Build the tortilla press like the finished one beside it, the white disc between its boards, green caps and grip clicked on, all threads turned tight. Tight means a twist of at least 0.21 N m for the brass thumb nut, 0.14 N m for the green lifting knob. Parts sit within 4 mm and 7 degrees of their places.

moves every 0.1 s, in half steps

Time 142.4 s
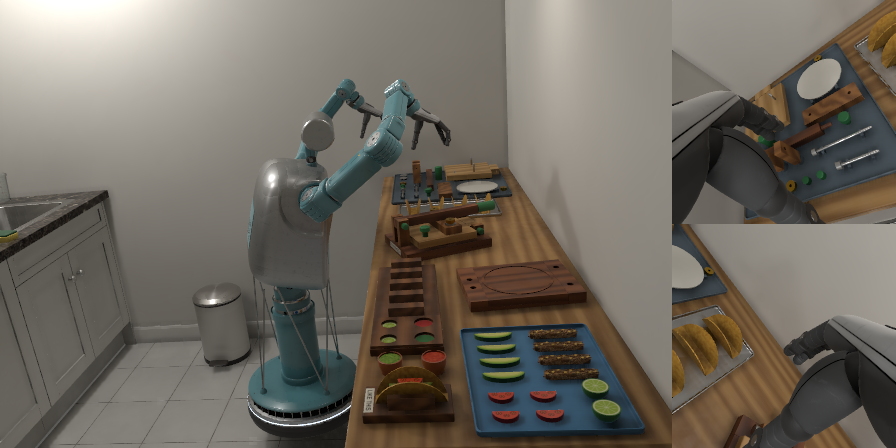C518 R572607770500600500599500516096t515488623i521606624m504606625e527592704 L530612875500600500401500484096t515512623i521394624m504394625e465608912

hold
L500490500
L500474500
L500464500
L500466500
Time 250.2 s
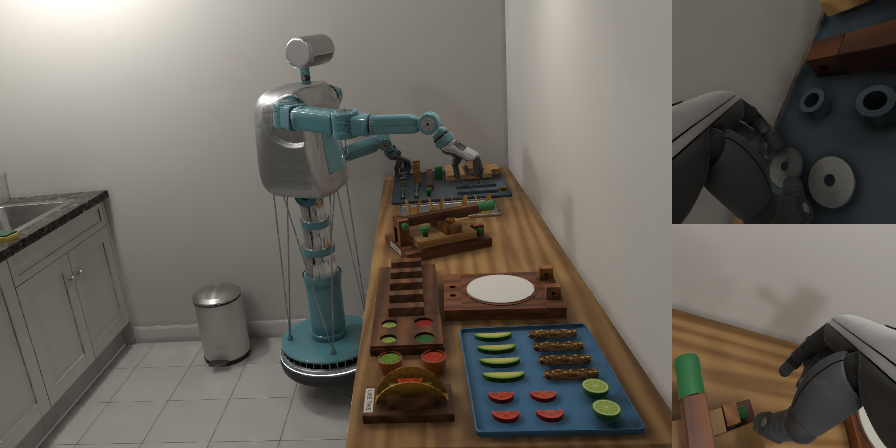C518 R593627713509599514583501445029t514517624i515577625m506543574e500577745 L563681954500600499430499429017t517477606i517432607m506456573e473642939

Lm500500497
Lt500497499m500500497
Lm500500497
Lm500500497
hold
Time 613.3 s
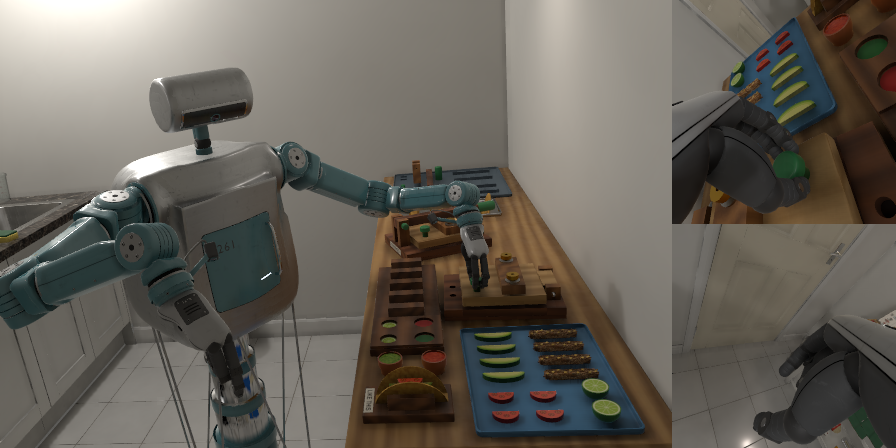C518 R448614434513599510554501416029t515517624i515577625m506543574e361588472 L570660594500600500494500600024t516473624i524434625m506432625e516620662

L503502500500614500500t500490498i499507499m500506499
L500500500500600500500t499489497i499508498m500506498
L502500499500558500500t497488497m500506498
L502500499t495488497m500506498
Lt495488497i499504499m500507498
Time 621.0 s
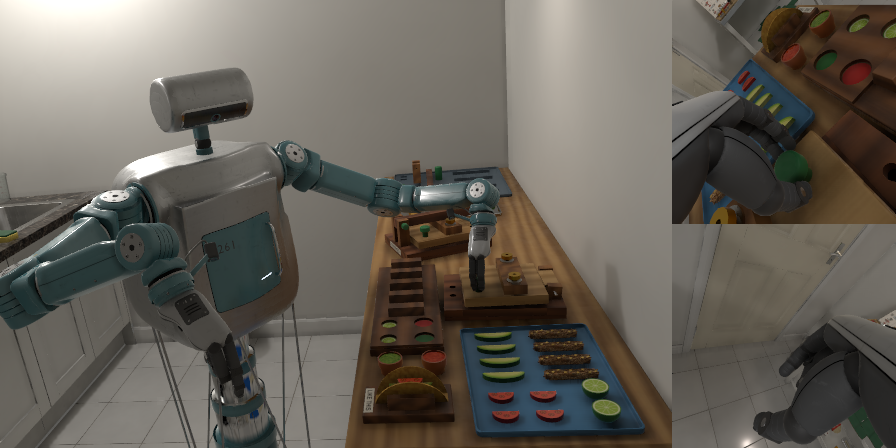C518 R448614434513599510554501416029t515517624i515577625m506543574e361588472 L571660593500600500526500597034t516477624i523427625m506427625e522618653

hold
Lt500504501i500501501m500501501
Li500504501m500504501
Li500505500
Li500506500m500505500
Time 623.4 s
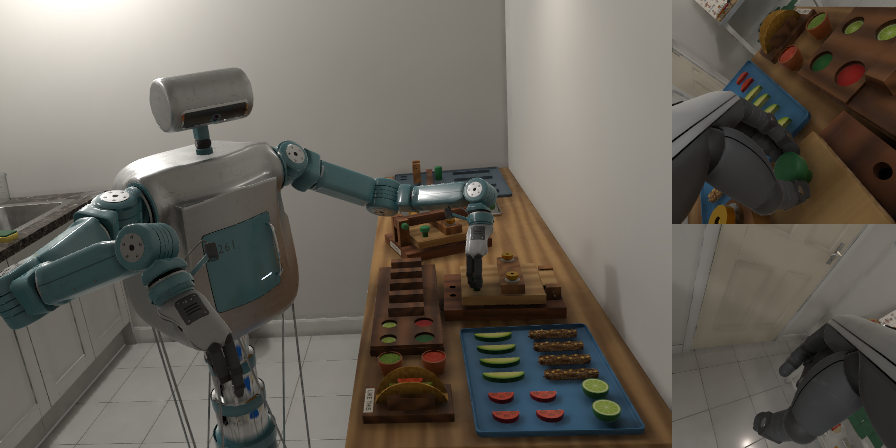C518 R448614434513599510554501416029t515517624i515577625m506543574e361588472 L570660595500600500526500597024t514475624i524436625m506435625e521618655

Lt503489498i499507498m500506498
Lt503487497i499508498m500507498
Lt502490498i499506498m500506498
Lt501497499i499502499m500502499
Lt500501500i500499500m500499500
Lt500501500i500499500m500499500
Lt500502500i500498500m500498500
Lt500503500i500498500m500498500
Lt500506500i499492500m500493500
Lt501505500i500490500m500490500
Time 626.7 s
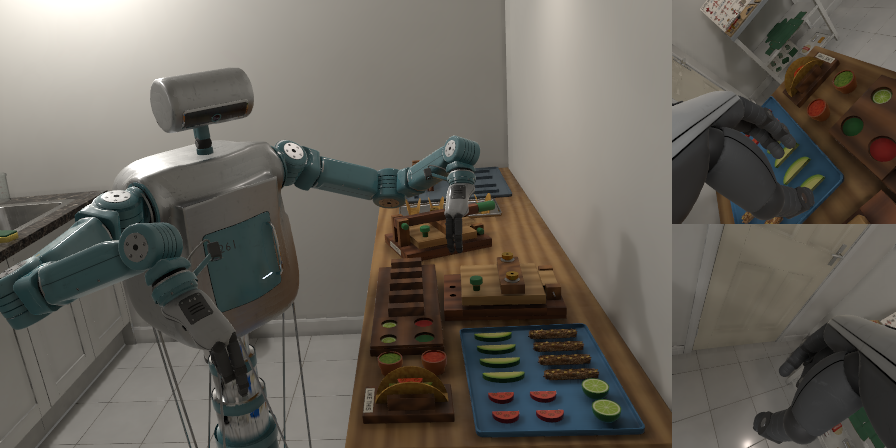C518 R450614435513599510555501416029t515517624i515577625m506543574e364588472 L557629582500600500525500597043t515482624i524424625m506424625e526611654

B504519519
B504524524
B504529528
B505534533
B506539538
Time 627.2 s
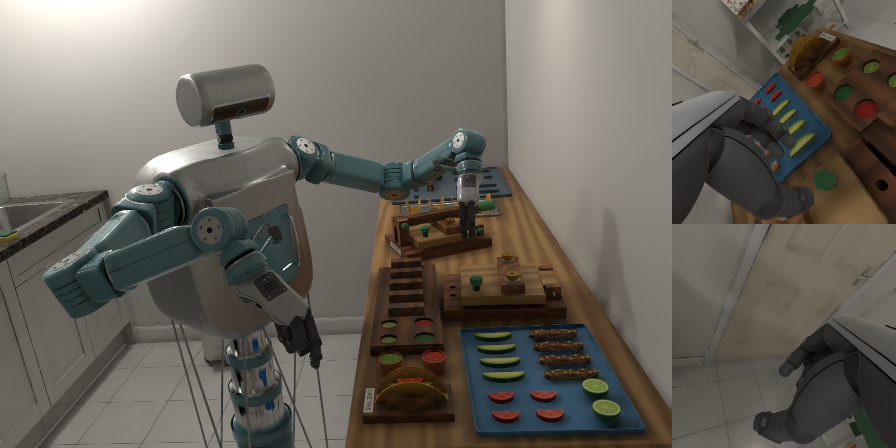C518 R477614449512599511563501422029t515517624i515577625m506543574e387588478 L569629606500600500515500599043t515482624i524424625m506424625e531611674

B507543543
B507547547
B507551551
B508555555
B508558558
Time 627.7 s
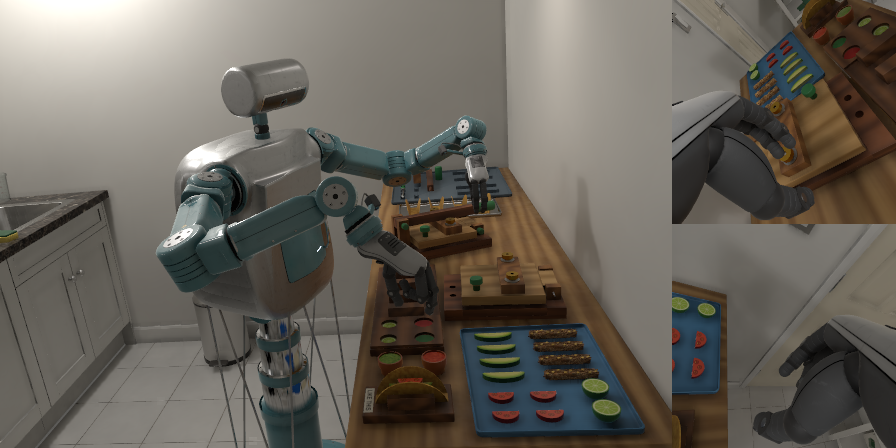C518 R525614483510599513576501435029t515517624i515577625m506543574e431588494 L586629655500600500496500600043t515482624i524424625m506424625e535611714

B508561561
B508564563
B509566565
B509568567
B509570569
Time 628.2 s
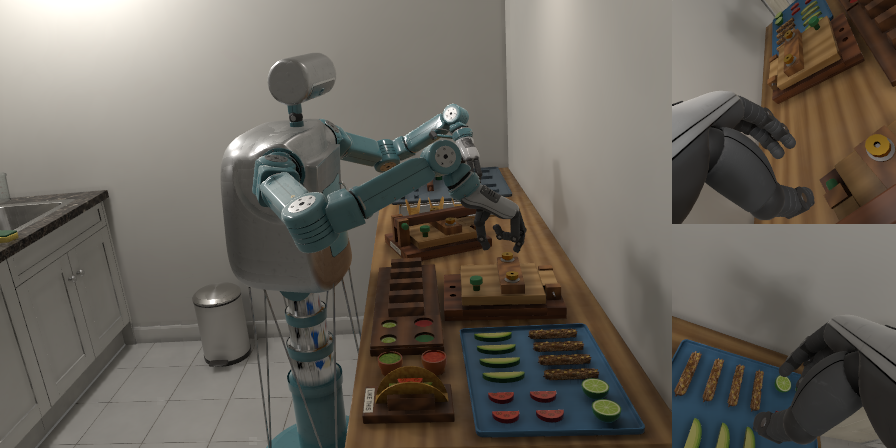C518 R576614540506599515590501456029t515517624i515577625m506543574e482588528 L593629722500600500472500596043t515482624i524424625m506424625e529611767

B508571570
B508571571
B509572571
B509572571
B509571570
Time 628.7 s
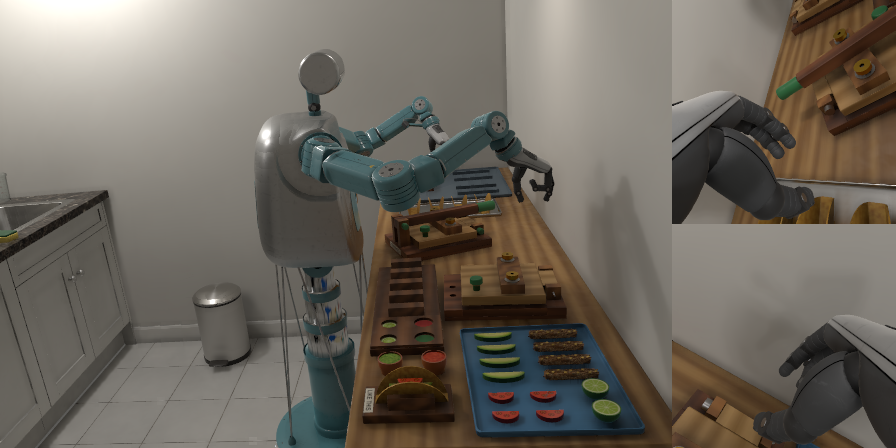C518 R614615617502599516598501482029t515517624i515577625m506543574e527588579 L581629796500600500446500584043t515482624i524424625m506424625e507611822

B509569569
B509568568
B508567566
B508565564
B508562562
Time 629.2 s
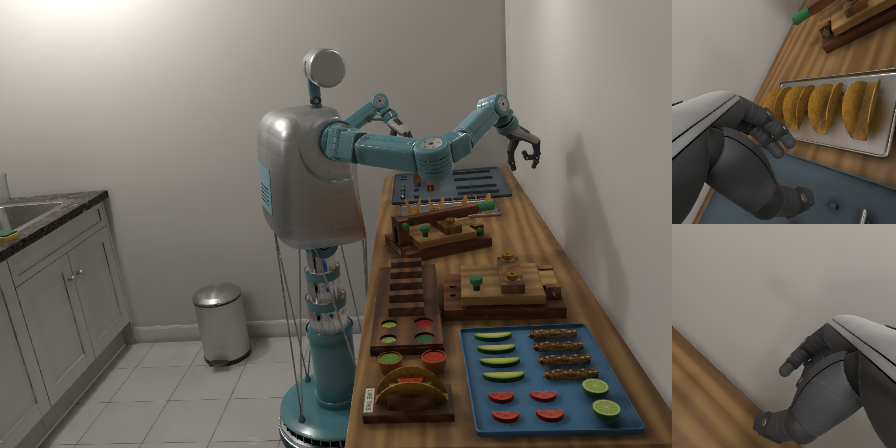C518 R630614696497599516600501508029t515517624i515577625m506543574e556588637 L551629861500600500426500568043t515482624i524424625m506424625e473611866

B508559559
B508555555
B508552551
B507548548
B506544544
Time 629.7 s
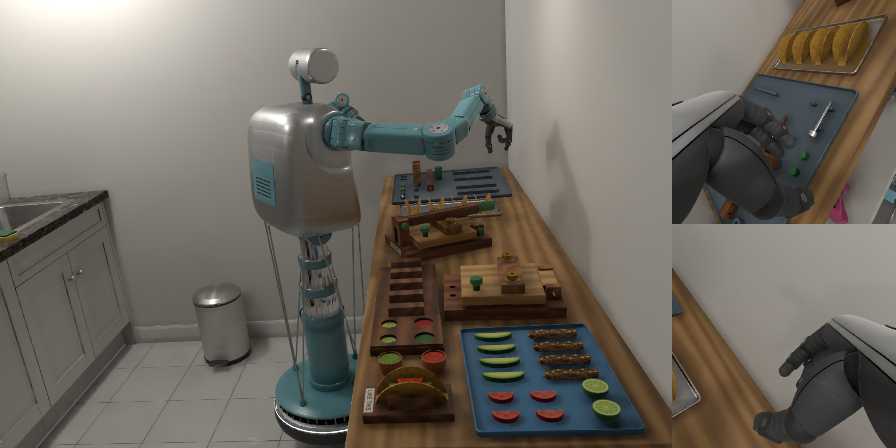C518 R627614761494599515596501529029t515517624i515577625m506543574e567588688 L516629906500600500414500551043t515482624i524424625m506424625e438611895

B506539539
B506534534
B505530530
B504525525
B503520520
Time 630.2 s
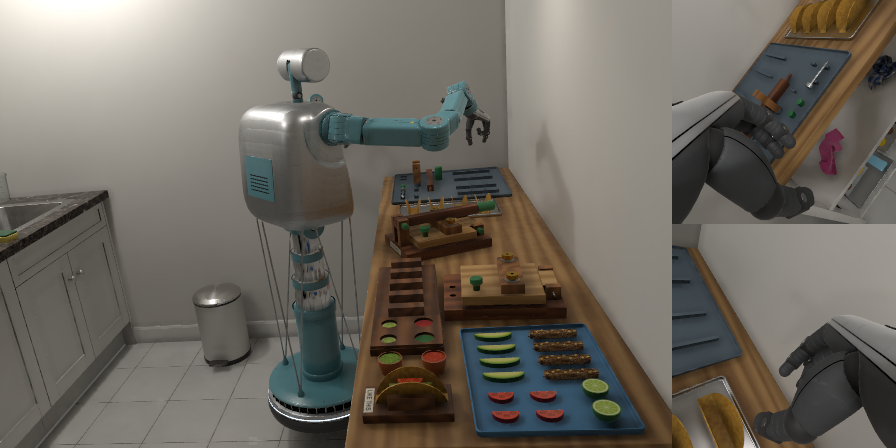C518 R618614800492599514591501541029t515517624i515577625m506543574e568588720 L489629929500600500408500539043t515482624i524424625m506424625e414611908

B503514514
B502509509
hold
hold
hold
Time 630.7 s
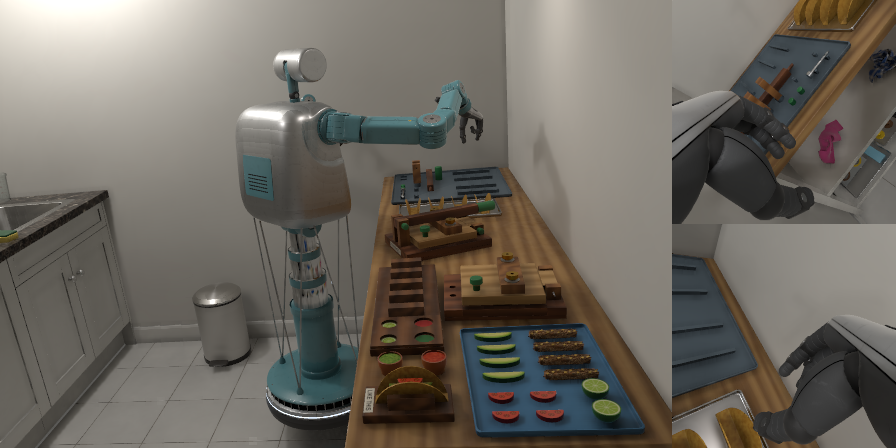C518 R616614809492599514590501544029t515517624i515577625m506543574e568588727 L483629934500600500407500537043t515482624i524424625m506424625e409611911

L502500499
hold
hold
hold
hold
hold
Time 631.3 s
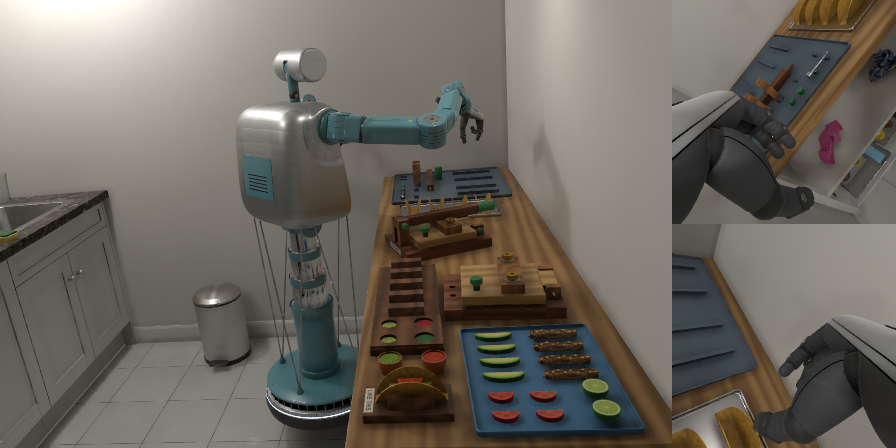C518 R616614809492599514590501544029t515517624i515577625m506543574e568588727 L483629933500600500407500537043t515482624i524424625m506424625e409611911

Re499480493
Re499466490
Re498462489
Re496468490
Re498470494
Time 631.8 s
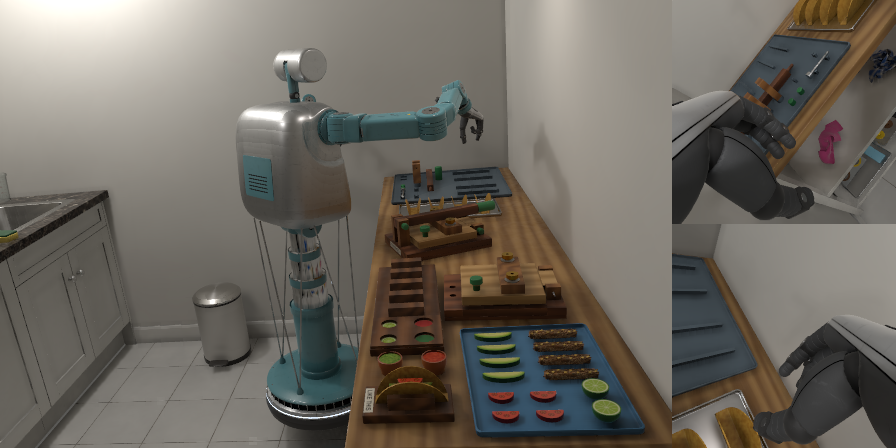C518 R616614809492599514590501544029t515517624i515577625m506543574e568581725 L483629933500600500407500537043t515482624i524424625m506424625e409611911

Re496470493
Re499470498
Re497468497
Re496468498 Le497498500
Re494468500
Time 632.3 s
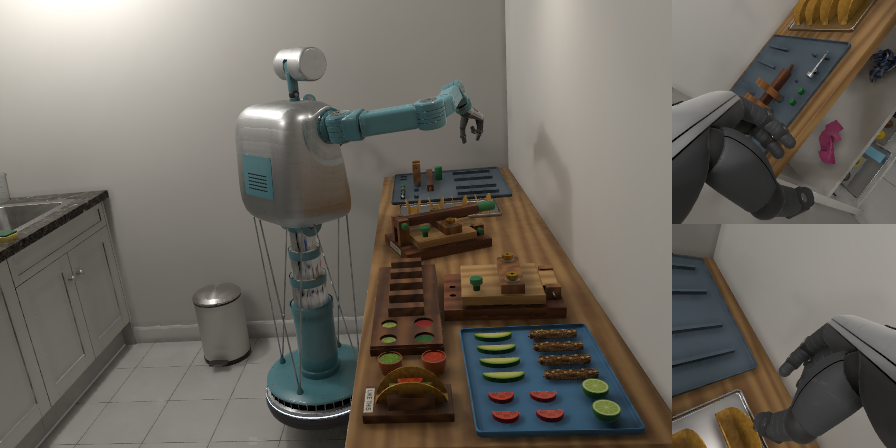C518 R616614809492599514590501544029t515517624i515577625m506543574e567573724 L483629933500600500407500537043t515482624i524424625m506424625e409611911

Re497474503
hold
hold
hold
hold
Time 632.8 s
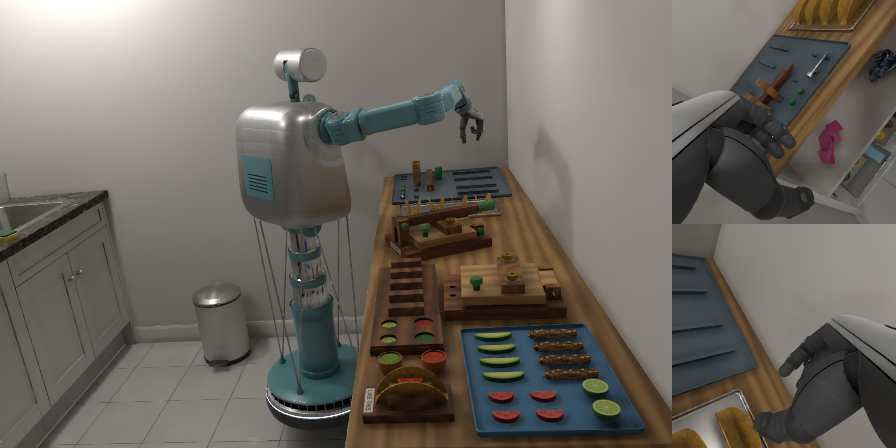C518 R616614809492599514590501544029t515517624i515577625m506543574e566569724 L483629933500600500407500537043t515482624i524424625m506424625e409611911

R486510518498494494500t500502500i500498500
R474522537495486488500t500505500i500495500
R458534555491478484500
R449542569489474481500t500504500i500495500e513496545
R443546577489472478500t500504500i500495500e513494555
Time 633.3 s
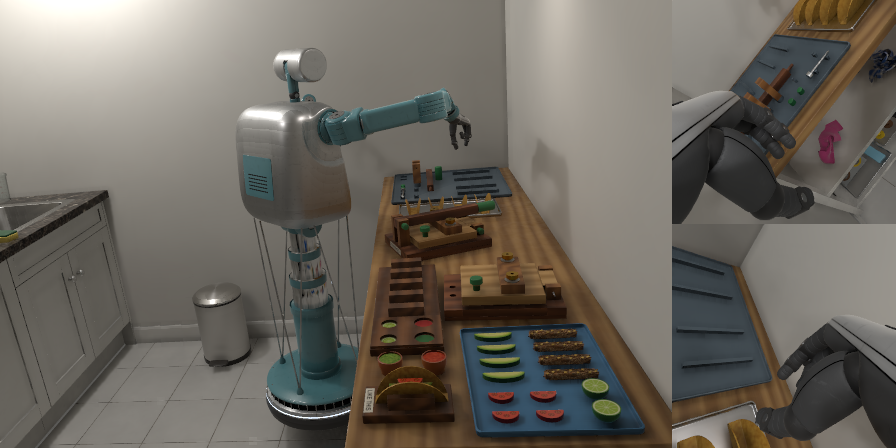C518 R607622821503600507581493558021t515522624i515572625m506543574e569569731 L483629933500600500407500537043t515482624i524424625m506424625e409611911

R441546578489470478500i501496499
R441546578489470478500t500501500i500498500
R443548577487470476500t500503499i500496499
R443548577489470475500t501509498i501490498m500500498
R441548578490470477500t500502500i500498500m500500501
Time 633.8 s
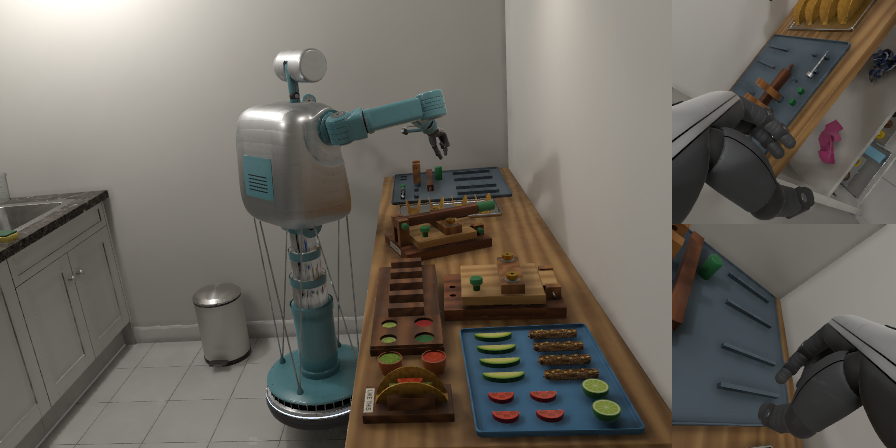C518 R592635842524597499559486579011t515528623i516564624m506543573e571571750 L483629933500600500407500537043t515482624i524424625m506424625e409611911

R441548578489470478500t501507499i501494499m500500499
R443548577487470476500t500495501i499506501m500500502
R443548577487470476500t500496501
R441548576489470478500e477520592
R441550576490470477500
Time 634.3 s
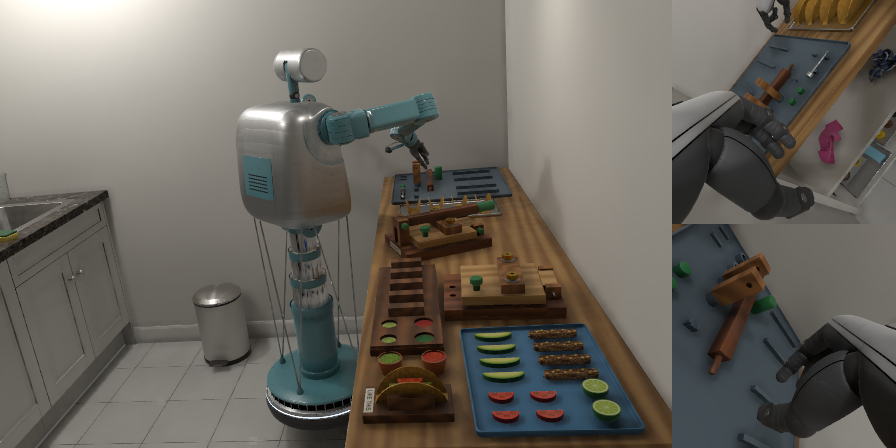C518 R577647863544590498532486594016t515525624i515569625m506543575e568576774 L483629933500600500407500537043t515482624i524424625m506424625e409611911

R441550576490470477500
R441550576487470476500
R443548577487470476500
R441548576489468478500
R443548574490470477500
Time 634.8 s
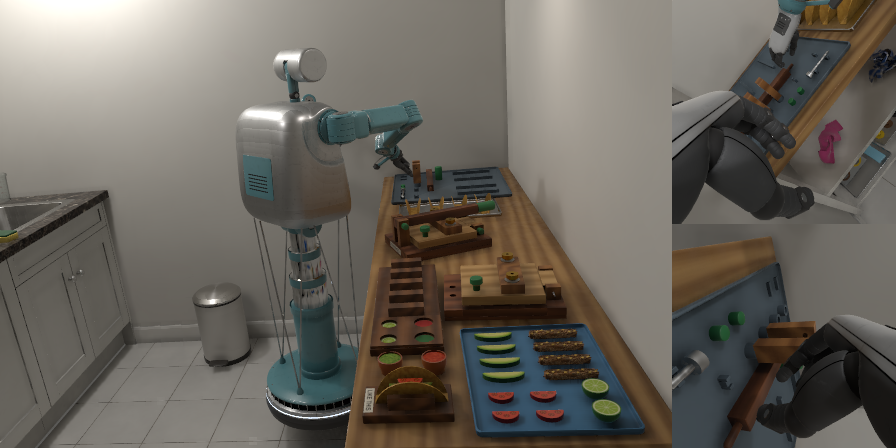C518 R563660883562578504502494600017t515524624i515569625m506543575e557585797 L483629933500600500407500537043t515482624i524424625m506424625e409611911

R446550569492472478500
R452548561491474481500e445556546
R472544538494484490500e466562519
R491540514499494496500e484556500
R501524502e496532495
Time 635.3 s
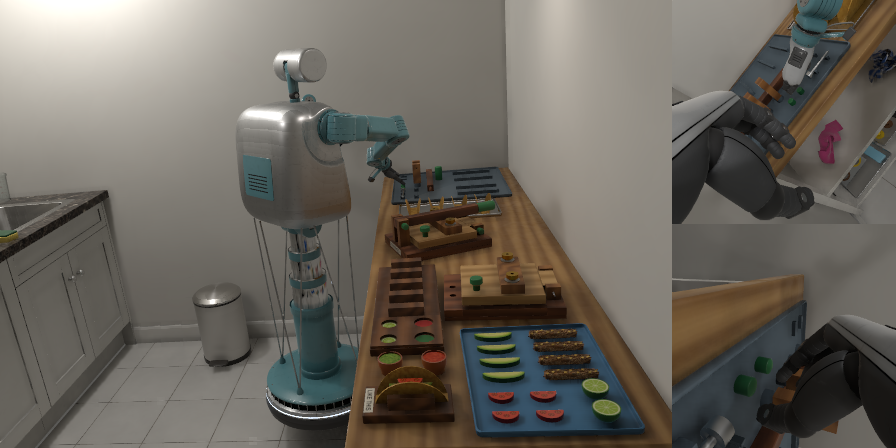C518 R555671894570571509487500599017t515524624i515569625m506543575e545598806 L483629933500600500407500537043t515482624i524424625m506424625e409611911

R502508499e500510497
R500500500500500500500e500502500
hold
hold
R502516499e498518494
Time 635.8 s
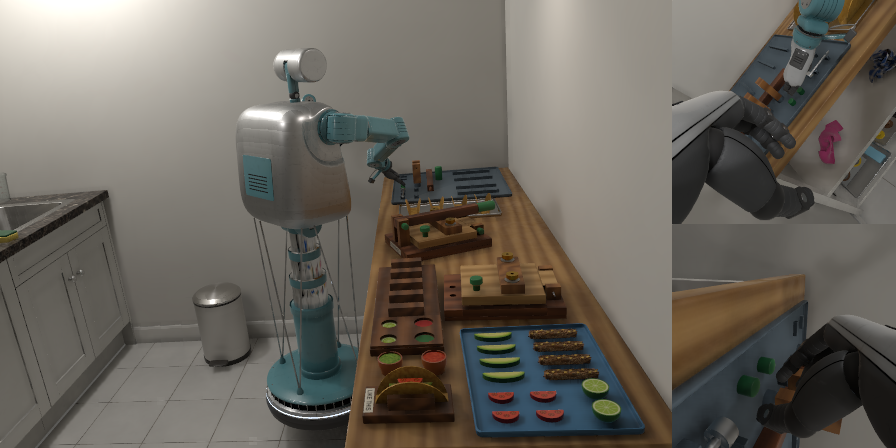C518 R555672894570571509487500599017t515524624i515569625m506543575e545600806 L483629933500600500407500537043t515482624i524424625m506424625e409611911

R500528497e495536491
R500532497e492536491
R502526499e492526497
R500516500e493514498
Re499506498
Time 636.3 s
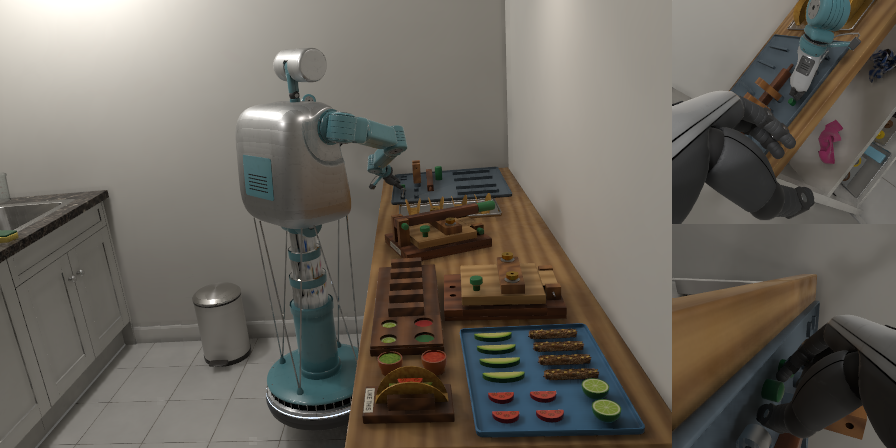C518 R555678894570571509487500599017t515524624i515569625m506543575e543607805 L483629933500600500407500537043t515482624i524424625m506424625e409611911

hold
hold
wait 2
Rt500506500i500497500
hold
Ri500497500
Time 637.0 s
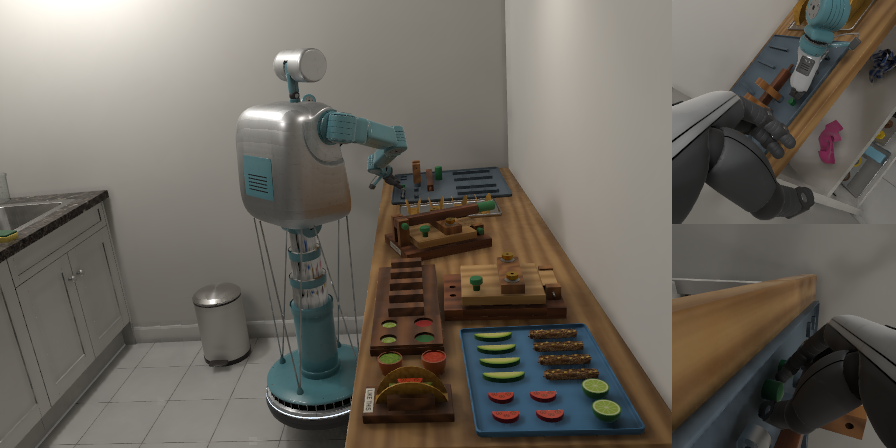C518 R555678894570571509487500599011t515529624i515567625m506543575e543607805 L483629933500600500407500537043t515482624i524424625m506424625e409611911

Rt500505500i500497500
Rt500504500i500497500
Rt500504500i500497500
Rt500502500i500499500
Rt500503499i500497499m500500499
